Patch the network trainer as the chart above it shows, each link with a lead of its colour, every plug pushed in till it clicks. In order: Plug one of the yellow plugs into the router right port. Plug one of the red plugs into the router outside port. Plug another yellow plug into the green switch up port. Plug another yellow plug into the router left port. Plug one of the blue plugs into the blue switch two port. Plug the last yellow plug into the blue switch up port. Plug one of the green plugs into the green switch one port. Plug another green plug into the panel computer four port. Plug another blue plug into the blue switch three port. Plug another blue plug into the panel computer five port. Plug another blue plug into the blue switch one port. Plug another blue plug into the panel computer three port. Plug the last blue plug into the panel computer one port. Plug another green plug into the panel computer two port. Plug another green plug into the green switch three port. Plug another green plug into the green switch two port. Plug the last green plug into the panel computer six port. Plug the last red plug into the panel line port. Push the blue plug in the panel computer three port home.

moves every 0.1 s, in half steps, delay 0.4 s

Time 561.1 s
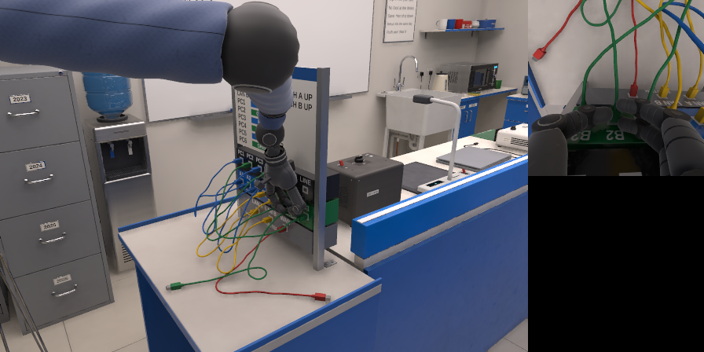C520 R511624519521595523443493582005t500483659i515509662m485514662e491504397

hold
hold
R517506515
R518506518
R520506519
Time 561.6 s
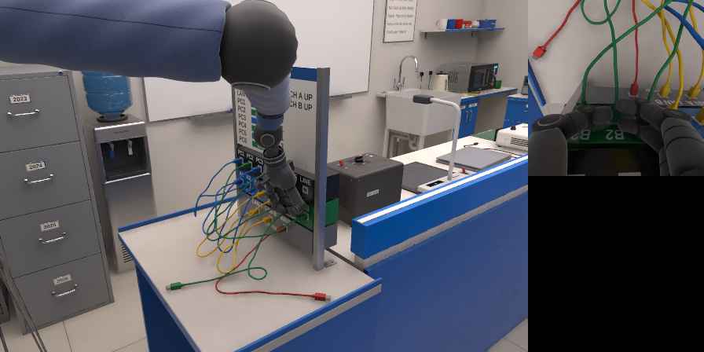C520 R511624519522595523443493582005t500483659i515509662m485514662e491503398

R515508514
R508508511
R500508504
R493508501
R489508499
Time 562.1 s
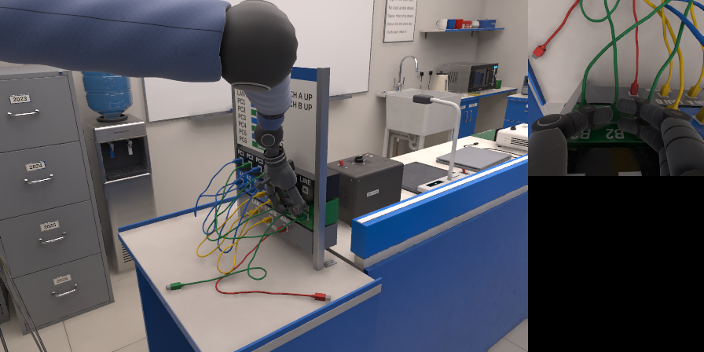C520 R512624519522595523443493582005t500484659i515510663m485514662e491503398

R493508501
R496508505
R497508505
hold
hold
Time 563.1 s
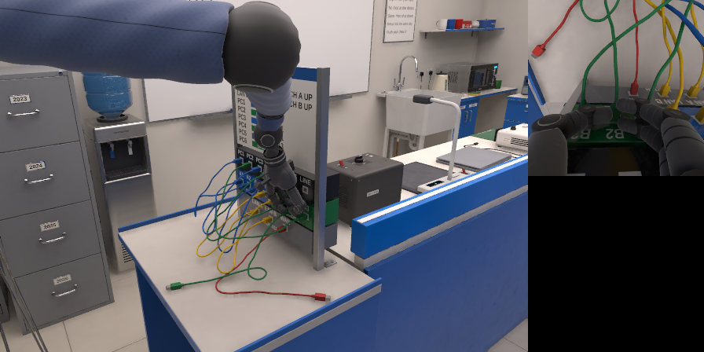C520 R511624519522595524442493581005t500484659i515510663m485514662e491504397

hold
R496496500
hold
Rt500521486i500480486
Rt500514491i500488491m500488492
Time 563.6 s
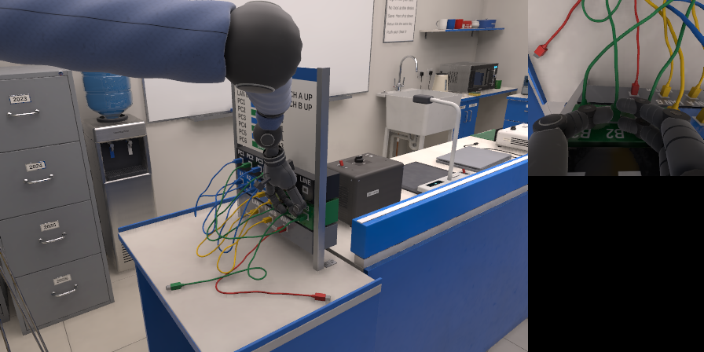C520 R512624519523595523442494581005t500484660i515510664m485514662e491503397

Rt500501496i500503495m500500495
Rt500493499i500512497m500508497
Rt500491500i500513497m500509498
Rt500490501m500509499
Rt500492501i500504500m500509500
Rm500509501
Rt500494503m500510502
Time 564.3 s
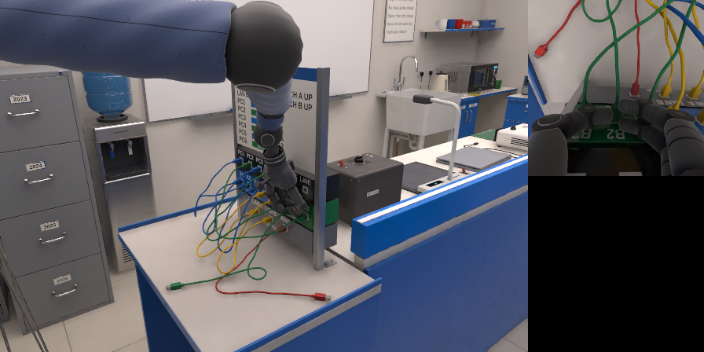C520 R512624519522595523442494581009t500483657i515514660m485516660e491503397

Rm500510502
Rt500494504i500499500m500511502
hold
Rt500494505m500511501
R490498506505500503500m500512501
R483498503509498504500t500494505
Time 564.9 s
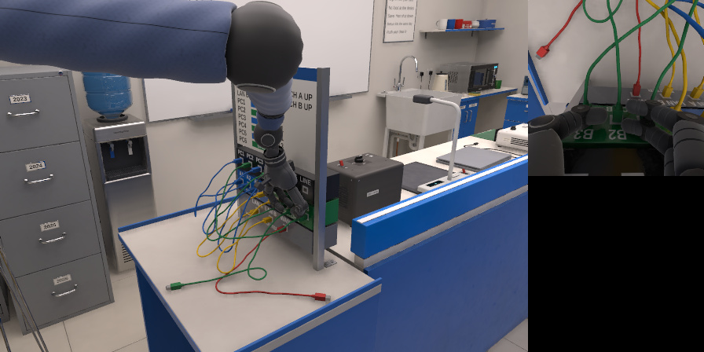C520 R512624518523595522443495582022t500476656i515523660m485519659e491503397

R470492494509498504500t500494506m500513502
R451484483
R434476470504494502500t500495505m500513502
R429474459498486499500t500502498m500502500e497488456
R423476453493466496500t500504496m500499500e498478459
R424480451487450496500t500504497m500495500
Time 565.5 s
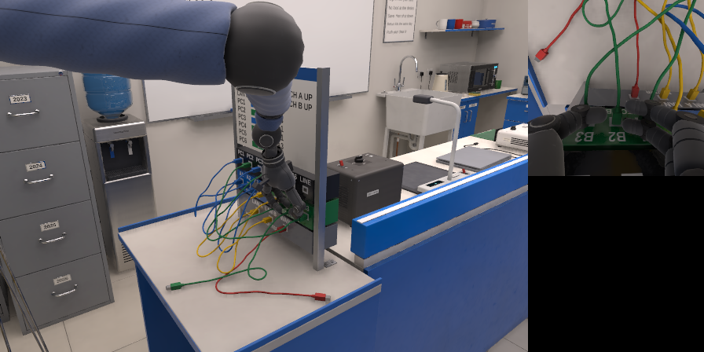C520 R509623517521595524442492581028t500473660i515522660m485525660e491503395

R431484455484440497500m500493499
R434490461483436498500
R440492464483434498500m500496499e500482487
R442490465484434497500m500498500e501478489
R442492467486434497500t500501499e501480494
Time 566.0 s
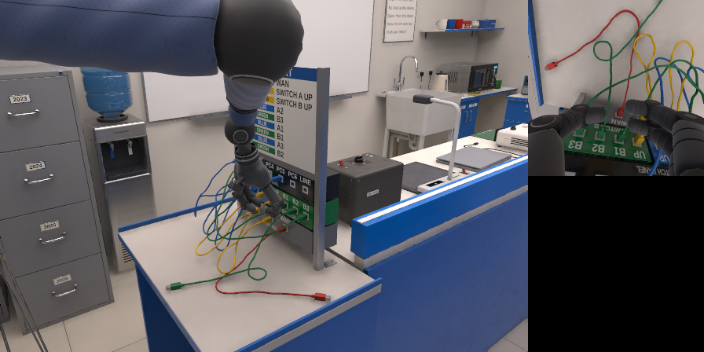C520 R490617505517595524422498562027t500475659i515522660m485527661e490499384

R444494468487432498500e500486491
R446496469489432499500e499486493
R448496470490434502500
R447498472492432503500
R446502474493432501500
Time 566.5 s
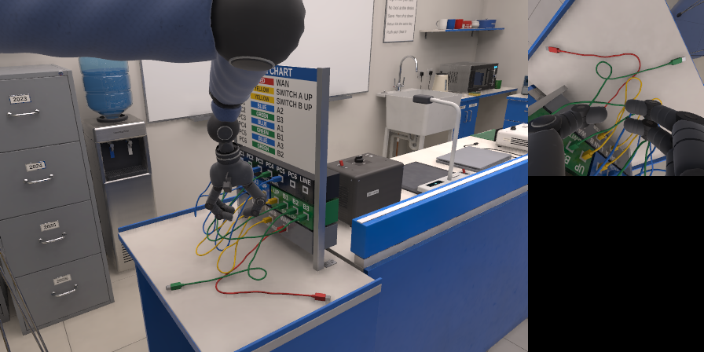C520 R474616496507598519400506506024t500476659i515522660m485523660e490494381

R445502475495432502500
R445504475496432503500e501494498
R445510475497432505500e501496503
R443514479499434506500
R442522483500434504500
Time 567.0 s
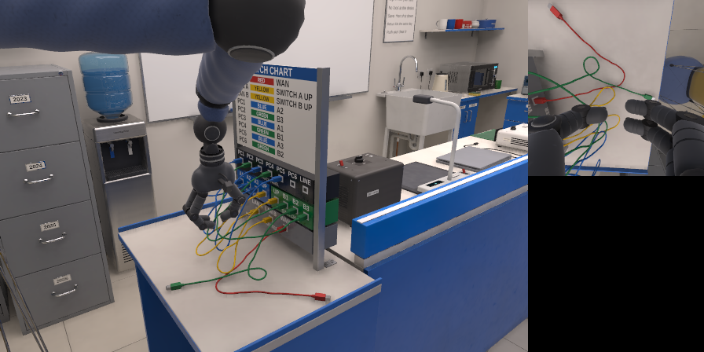C520 R460616487496599513416504445023t500476658i515522660m485523660e490491380

R444528488502434505500
R446542496503434508500e503524526
R452552503505434509500e503526535
R458564513505436507500e503536544
R466570519507442508500e501540547
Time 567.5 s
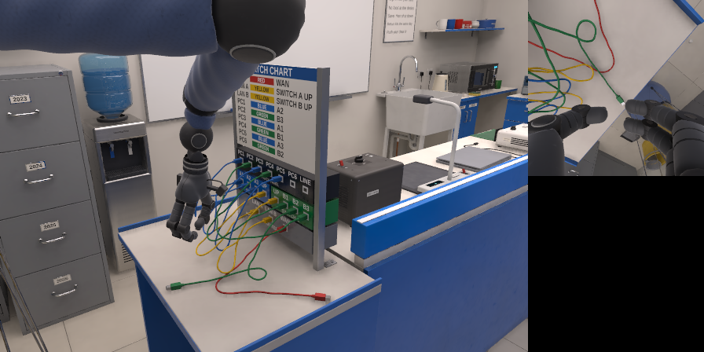C520 R445621482487599507465502407023t500476658i515522660m485523660e491492383

R472572520506458505500
R480566519505474503500
R485552513502488501500
R492538507
R494524504
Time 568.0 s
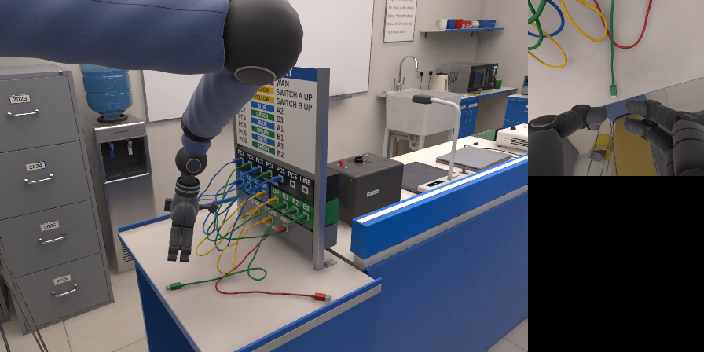C520 R434637484477597501521506402023t500476658i515522660m485523660e491500395

R496512503
hold
R497500501
hold
hold
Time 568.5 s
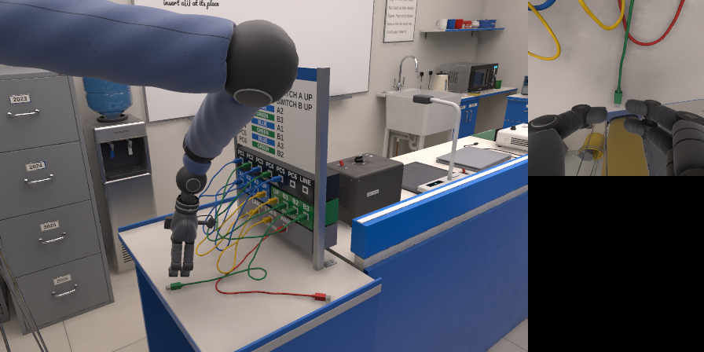C520 R432649486476597500528507404023t500476658i515522660m485523660e491509402

R497498501
R498508499
R499520497
R499536497498502499500
R501544498496502498500e496524518
R498542499
R497532501
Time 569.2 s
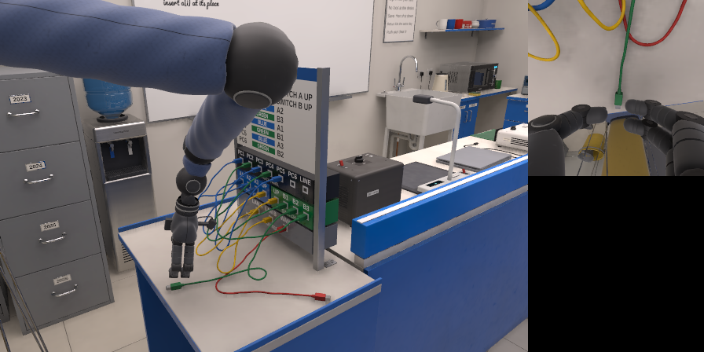C520 R432651487476597500528507404023t500476658i515522660m485523660e490510403

R498522499
R498514499
R498508499
R498504499
R497502501
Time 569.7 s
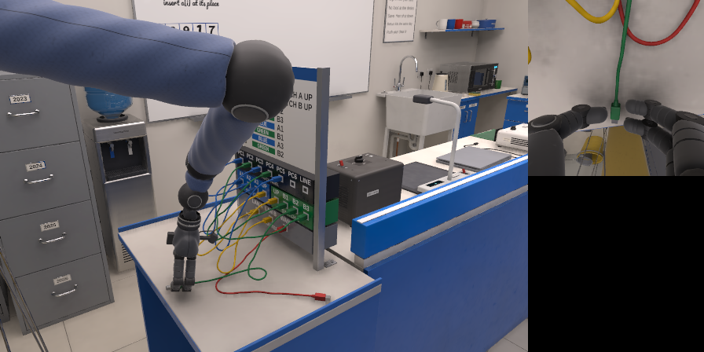C520 R432661486476597499527506404023t500476658i515522660m485523660e489516406

hold
Ri500501501
hold
Ri500501502
hold
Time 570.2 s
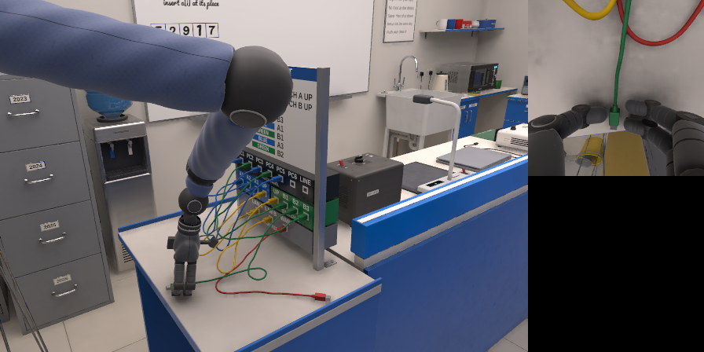C520 R432664486476597499527506404023t500476658i515522659m485523660e489517406

Rt500504501i500497502m500496500
R498500499i500496501m500495500
Rt500504500i500496501m500495500
Rt500504500i500496501m500495500
R497498501i500496501m500495500
Rt500503500i500496501m500495500
Rt500498499i500495500m500500499
R498500499i500495500m500501499
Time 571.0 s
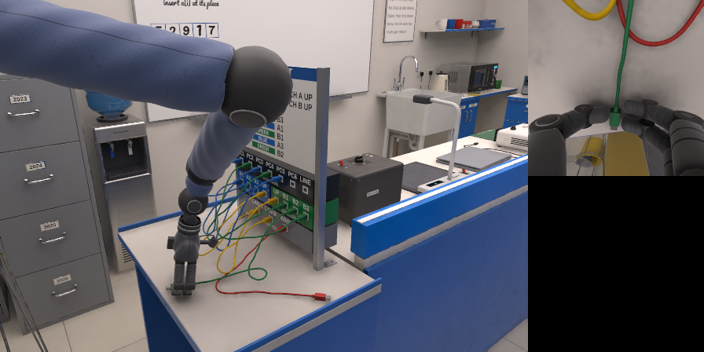C520 R432664486477597499527506404015t500480659i515518659m485518660e489517406

Ri500495500
Ri500495500
Rt500501500i500501500
Rt500506498i500498499m500496499
Rt500511496i500495497m500492497
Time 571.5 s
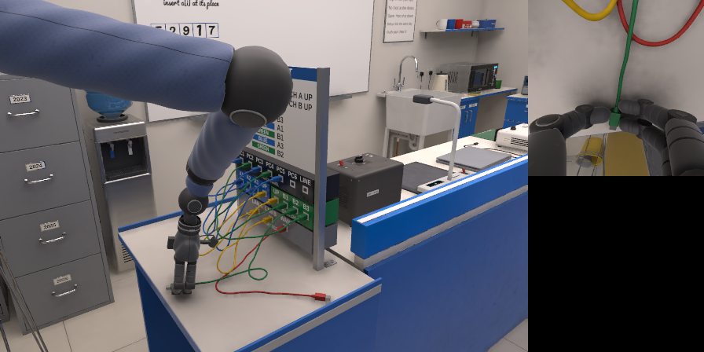C520 R432664486477597499527506404011t500480659i515512660m485516660e489517406

Rt500513493i500491495m500490495
R497500501t500512494m500490495
hold
hold
hold
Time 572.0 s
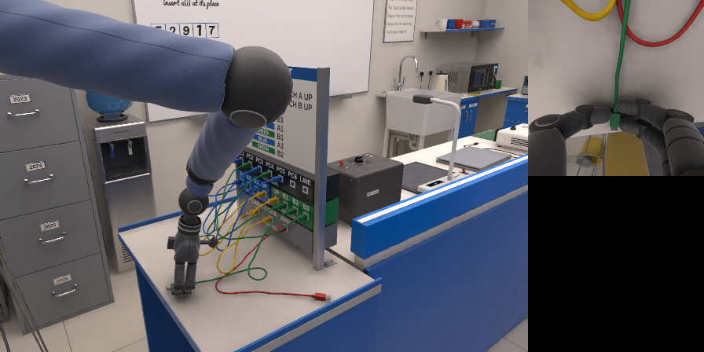C520 R432664486476597499527506404008t500482658i515510659m485515660e489517406

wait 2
R497490501t500516491i500487493m500486493
R497480501t500517490i500486492m500485492
R500464500i500486492
R502450501500502500500t500514492i500488494m500488494
R506436505499512497500t500513492
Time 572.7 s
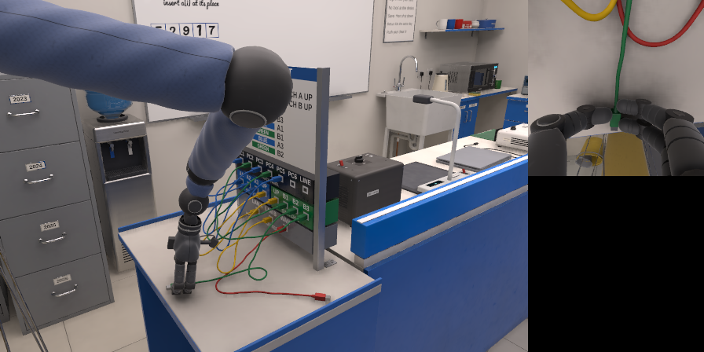C520 R432664486476597499527506404007t500483658i515510659m485515660e489517406

R510428507495524496500
R516424508494538495500t500514492m500487494e506460478
R522428511494550495500t500516490i500486492m500486493e505460476
R525436512495558493500t500518489i500484491m500484492
R528440511493560492500t500519488i500484490m500483491
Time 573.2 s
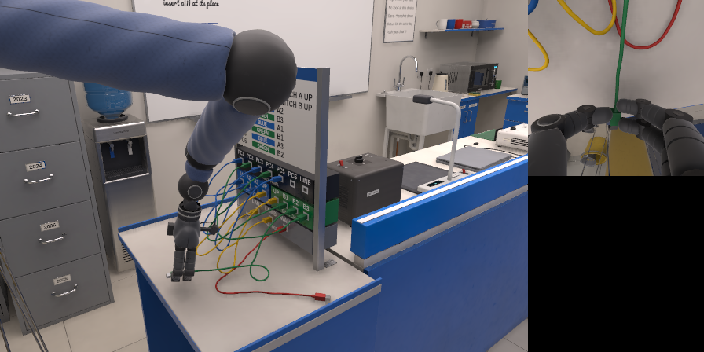C520 R434652486478597500522505402006t500483658i515510660m485515660e490512403

R529446514495560493500
R529450514496562494500t500520488i500483490
R529456514498564495500e500480482
R530458512498562495500
R531460515500562496500
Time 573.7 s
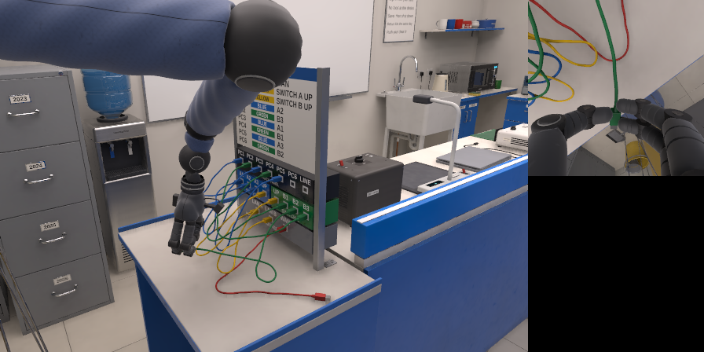C520 R441634489485599504473500404006t500483659i515510661m485514661e491502397

R532462516500562496500
R533464514501562498500
R532466516504562497500
R534468517504562497500e500490487
R534468517504562497500e501490489
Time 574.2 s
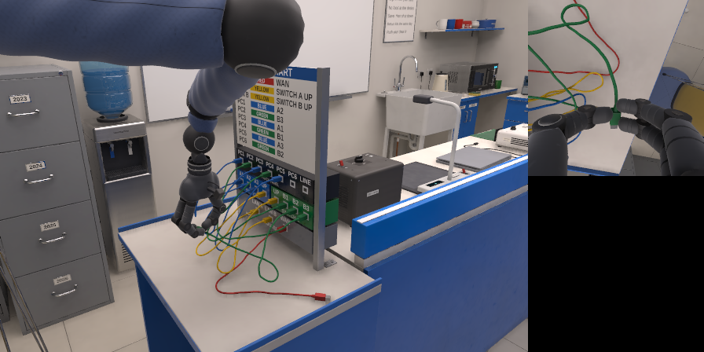C520 R450624493493599509424501435006t500484659i515510661m485514661e491497392

R536470518505562498500e500494487
R538472518507562499500e499494488
R541472520508562502500
R543472521508562502500
R543474521511562501500
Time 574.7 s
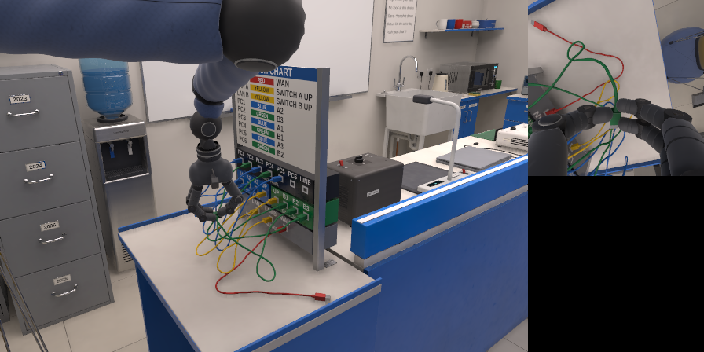C520 R461615497501599514401503487006t500484659i515510661m485514661e491495389

R547476523511562501500
R551478523513560502500e498498495
R556478527513558502500
R563480531513556502500
R567484535512550503500
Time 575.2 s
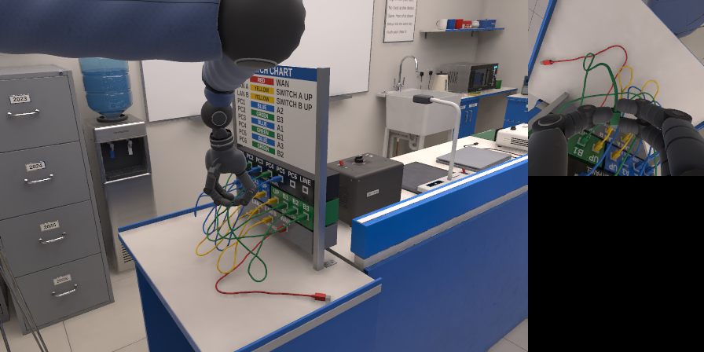C520 R473609503509598519410500544006t500484659i515510661m485514661e491494387

R567488537508532502500
R561494534504512500500e502502514
R547500527e501502516
R534502521e501504512
R518502513t500519488i500483490
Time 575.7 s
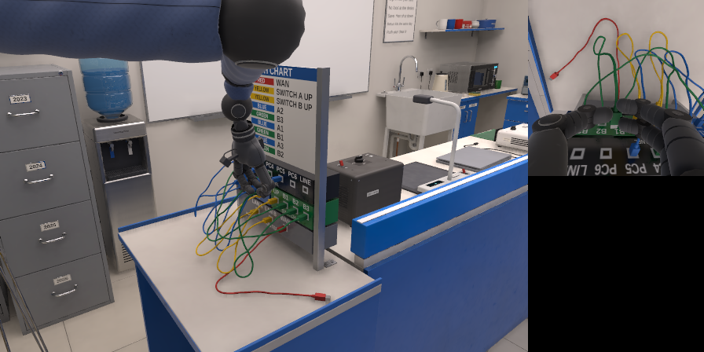C520 R491604511516596522443491581006t500484659i515510661m485514661e491494389

R508500506t500516491i500486492m500486493
R501500503t500515491
hold
hold
hold
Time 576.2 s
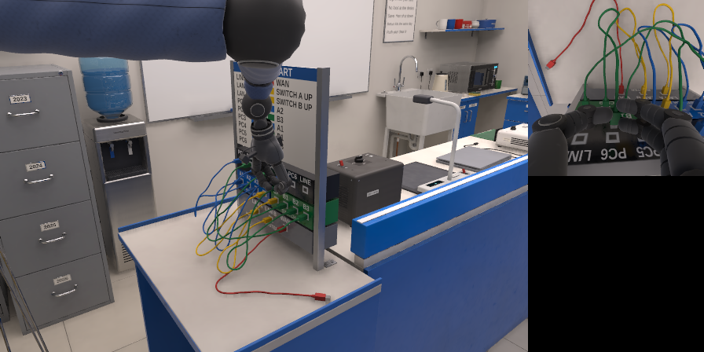C520 R501605517517596523444490582006t500484660i515510662m485514661e492494393

hold
hold
hold
hold
hold
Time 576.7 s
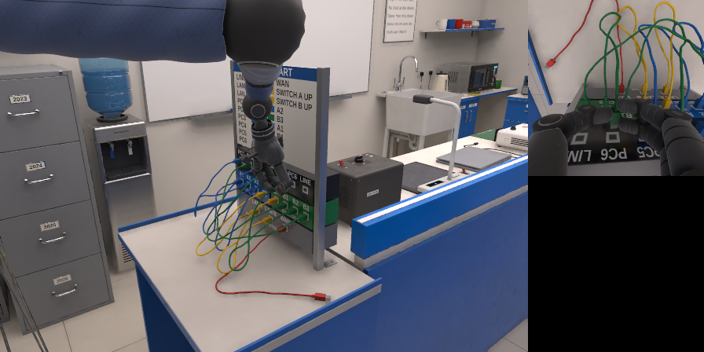C520 R502606517517596523444490582006t500483660i515510662m485514661e492495393

hold
hold
hold
hold
hold
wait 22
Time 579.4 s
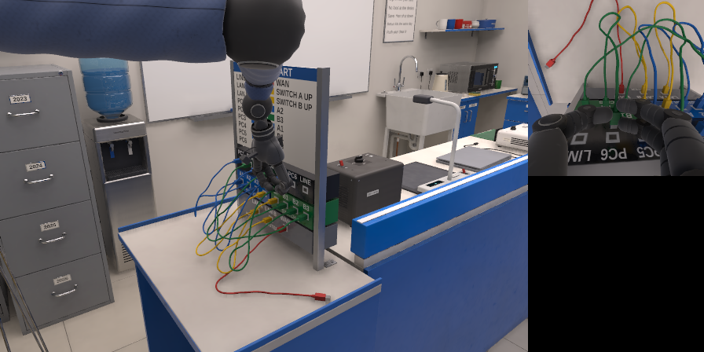C520 R502606517517596523444490582006t500484660i515510662m485514661e492495393

hold
R501492503502500501500
R505488504503500504500
R508486506504498506500
R510488507505496507500
R510492507505498504500
R508496506
R504498506
R504500506500500500500
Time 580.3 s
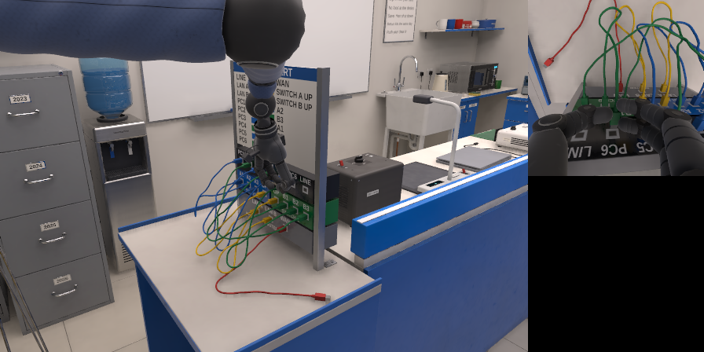C520 R503604518515596525444487582006t500484660i515510662m485514661e492495392

R504500506
R502500505
R503498504
R503496504t500517489i500485490m500485491
R503496504t500519487i500483489m500483490
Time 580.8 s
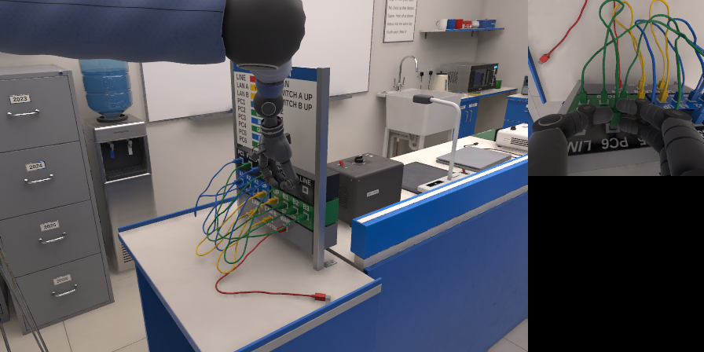C520 R506604520512596527444484581006t500484660i515510662m485514661e491495392

Rt500521486i500482488m500482489
hold
hold
hold
hold
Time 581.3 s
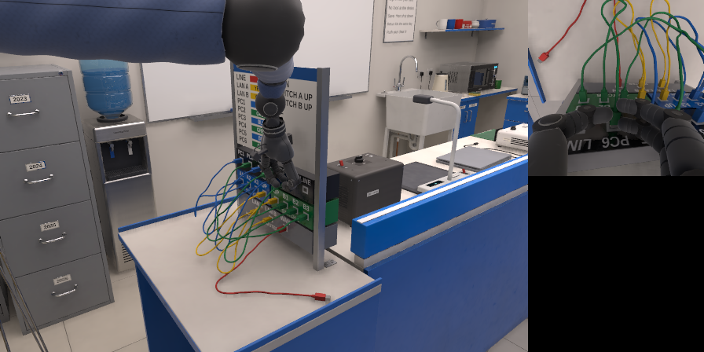C520 R507604520512596527444484581006t500484660i515510662m485514661e492495393

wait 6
R500496504
R504496506
R509496509
R511496510
R512496512
R515496514
R517496515
R512496512
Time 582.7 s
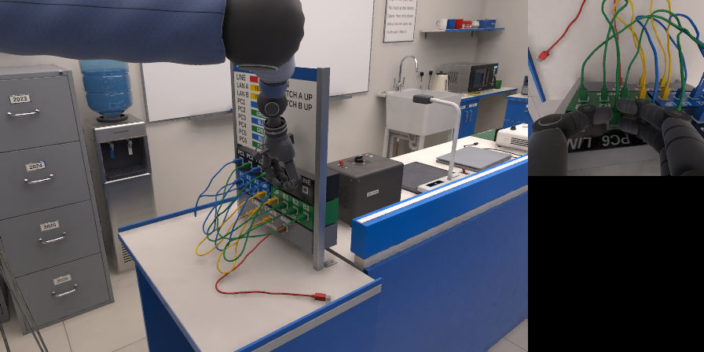C520 R508604521512596527444484581006t500484660i515510662m485514661e492496393

hold
hold
hold
hold
R514496513
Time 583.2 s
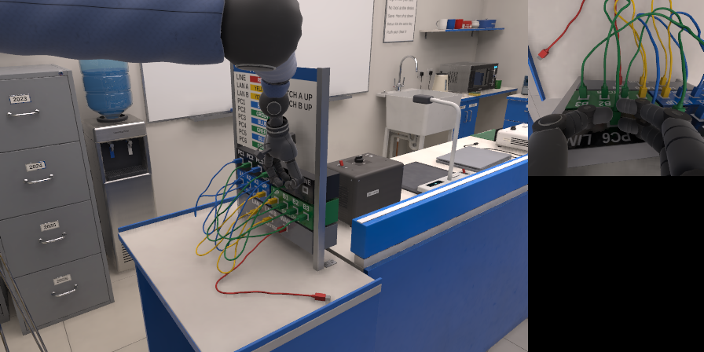C520 R509604522512596527443484581006t500484660i515510662m485514661e492496395

R517496515
hold
R514496513
R505496509
R498496504e500498496
R493496501e500498496
R487496498e500498491
R491496500
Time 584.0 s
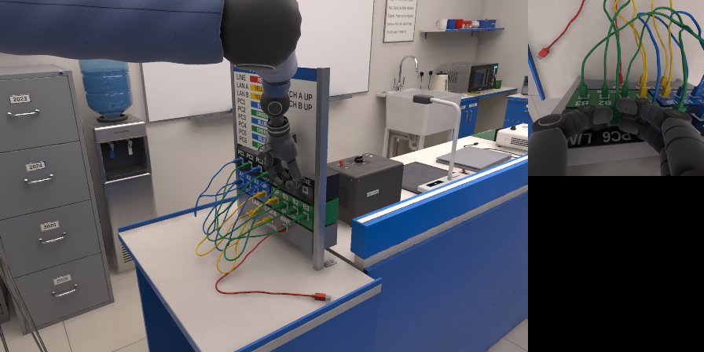C520 R509604522512596526443485581006t500483660i515510662m485514661e492496395

R496496503
R497496505
hold
R498496504
hold
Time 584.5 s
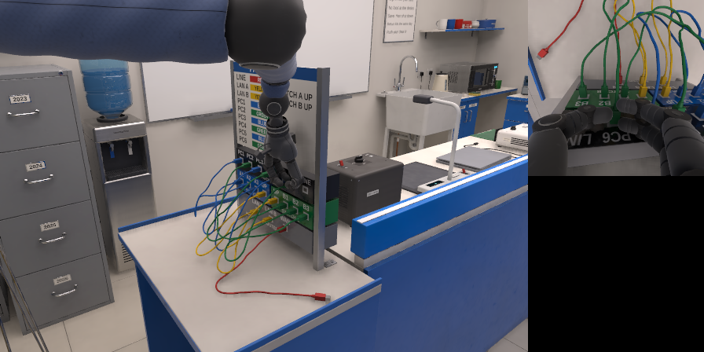C520 R509604522512596527444484581006t500484660i515510662m485514661e492495394

R497496501
hold
hold
hold
hold
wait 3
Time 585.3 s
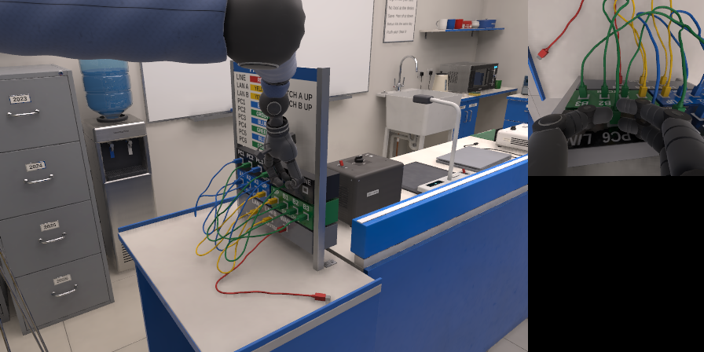C520 R509604522512596527444484581006t500484660i515510662m485514661e492495394

hold
Rt500518488i500485490m500485491
Rt500507494i500497494m500495495
Rt500496498i500509497m500505498
Rt500492499i500512498m500508499
R496496500t500491500i500513500m500509500
Rt500495501i500507501m500505501
Rt500499500
Ri500500501
hold
Ri500499500
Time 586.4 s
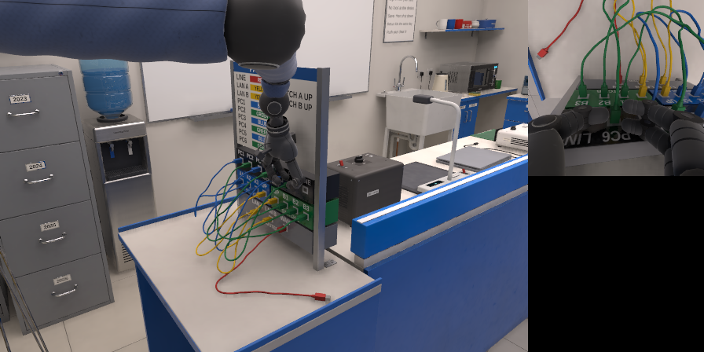C520 R509604522512596527444484581021t500477658i515521659m485521660e492495394

R494496499
R490494497
R480488490
R467484482
R452480466
R439478452
R430478437497506501500e494490448
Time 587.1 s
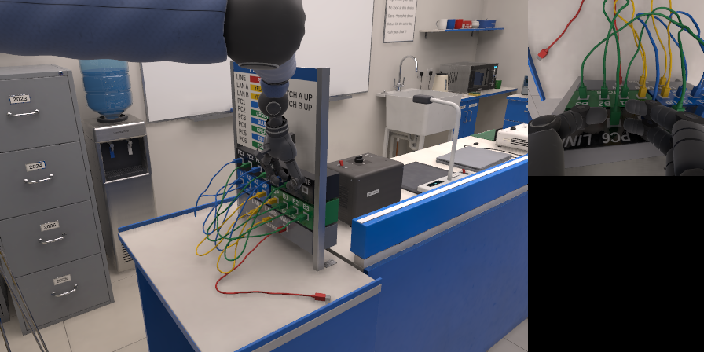C520 R508604521512596527444484581024t500476658i515523660m485523660e492495394

R429484426494514504500e494488448
R437496414491524505500e492494452
R448512406489530504500e492502454
R471528404489536504500e490506457
R494544408487538505500e492516461
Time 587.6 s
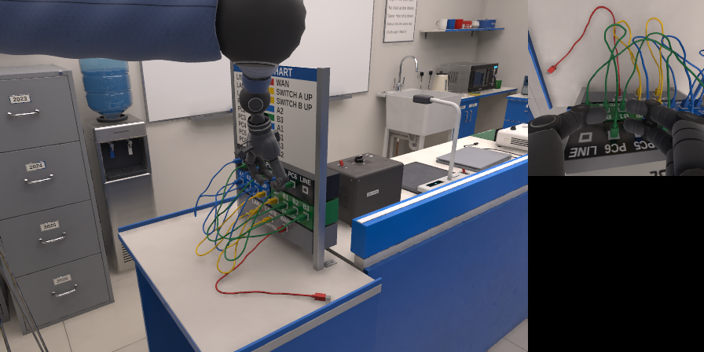C520 R496600511513596526445485582024t500476658i515523660m485523660e491493383

R514556416488540503500e492524476
R530566425487542500500e495528487
R544568437487542498500e497528501
R551570449487540498500e500530513
R560572463488538497500e503532521
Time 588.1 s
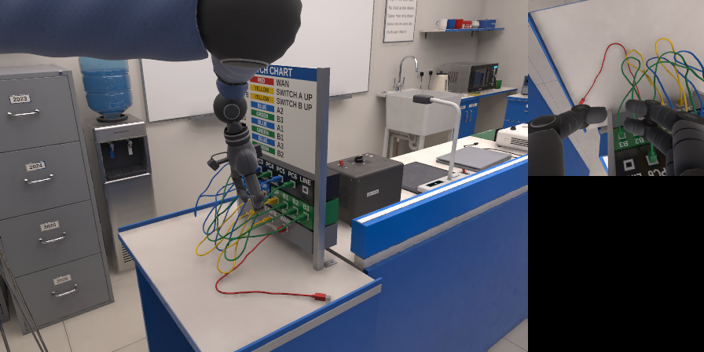C520 R486604486516598515471490595024t500476658i515523660m485523660e488493371

R567574473489534495500e504534529
R572576484492530494500e503540535
R574574494495524493500e503538539
R573566505498514495500
R565554514499504497500
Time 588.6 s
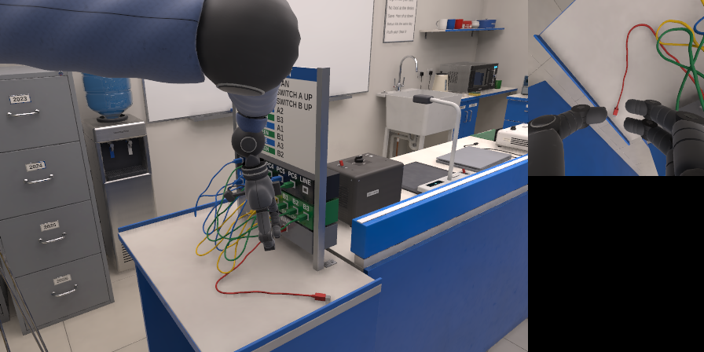C520 R499624470518598497508501600024t500476658i515523660m485523660e488501372

R549542517
R536528518
R523514516
R513508511
R504502506
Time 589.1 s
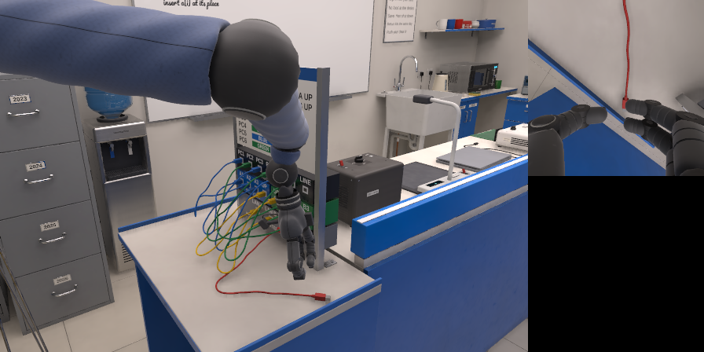C520 R518643468519598489526506596024t500476658i515523660m485523660e489510382

hold
hold
R497498501
hold
hold
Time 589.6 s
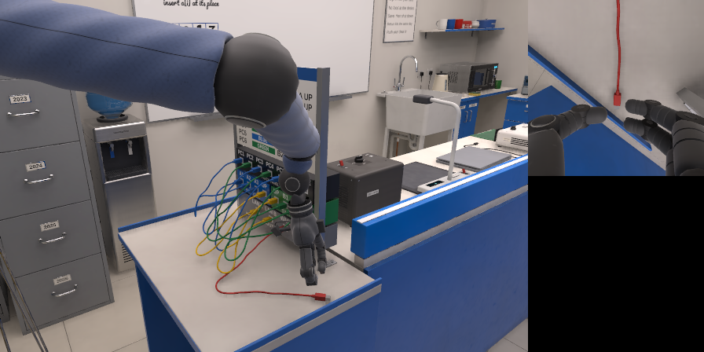C520 R525649471520597489526506597024t500476658i515523660m485523660e489513387

hold
R500504500
R502514501
R502524501
R503532499499498497500e498514513
R501536498
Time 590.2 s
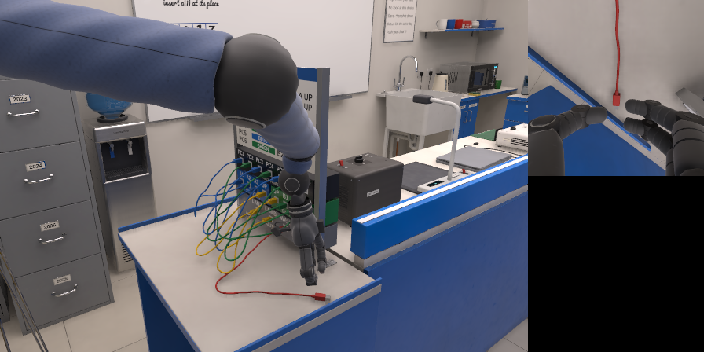C520 R525649472520597489525505597024t500476658i515523660m485523660e489513387

R497536501500498500500
R497530501
R498522499
R498514499
R497510501501500498500
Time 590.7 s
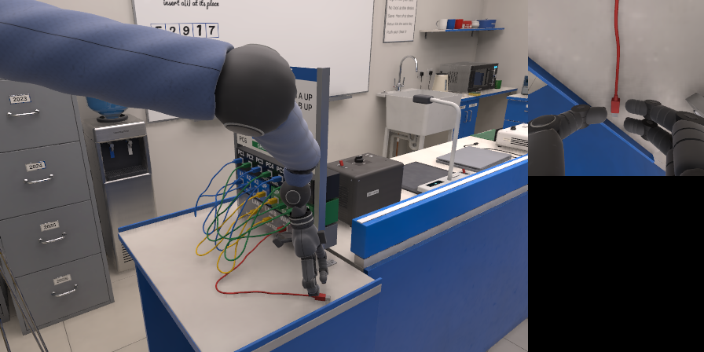C520 R526658471521597489525506597024t500476658i515523660m485523660e489516390

R497506501
hold
R497498501
hold
hold
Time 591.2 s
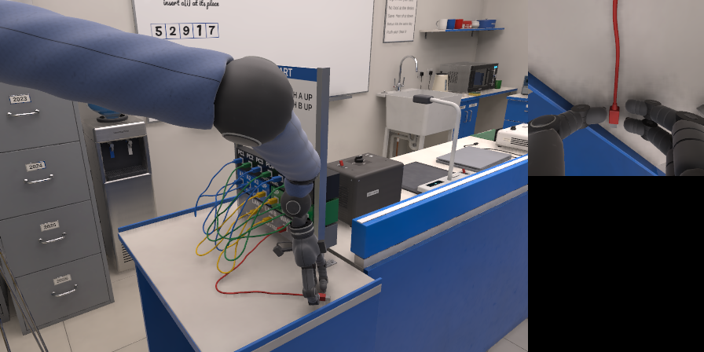C520 R526664471521597489524505597024t500476658i515523660m485523660e488520391

Rt500504500i500496500m500495499
R496498500t500505500i500495500
Rm500495500
R496496500t500503500i500496500m500495500
Rt500503500i500496500m500495500
Rt500503500i500496500m500495500
Rt500498500i500496500m500501500
Ri500496501m500501500
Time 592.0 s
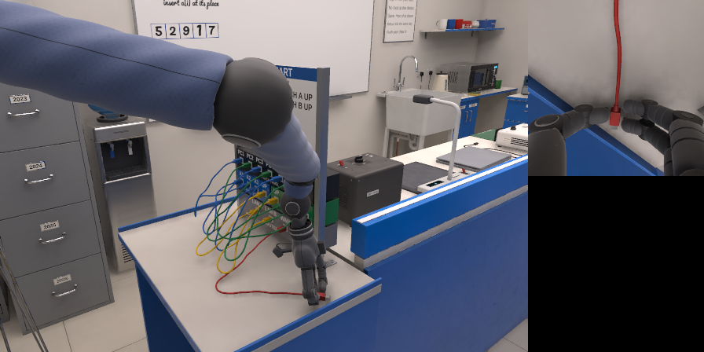C520 R526664471521597490524505597015t500480658i515518659m485518660e488521391

Ri500496501
Ri500495500
Rt500505499i500498499m500497499
hold
Rt500505498i500499498m500496498
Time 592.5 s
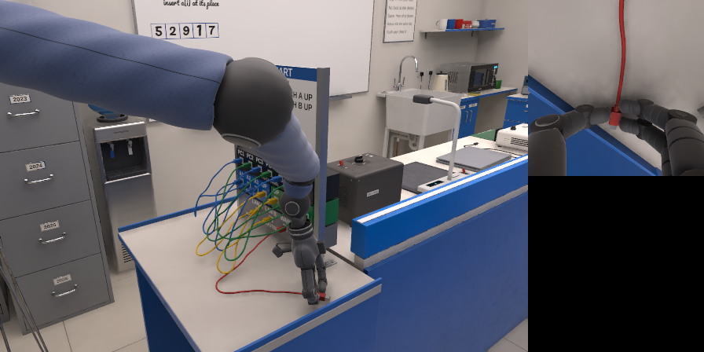C520 R526664471521597490524505597011t500480658i515512660m485516660e488521391

Rt500505498i500498498
R497498501i500497498m500495498
Rt500505498i500496498
hold
hold
